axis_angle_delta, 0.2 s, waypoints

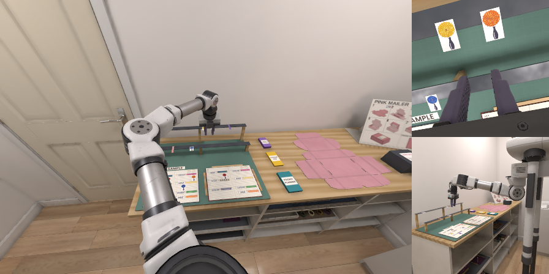R 887 -69 999, 16 -2 -99, 2 -100 2, 29. Base. Camera 256 -6 1477, 78 -5 -63, -7 -100 0

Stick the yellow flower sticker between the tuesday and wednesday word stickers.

position: 4.1 1.9 1.1; rotation: 0.22 -0.98 -0.02 1.6
base: 0.0 0.0 0.0
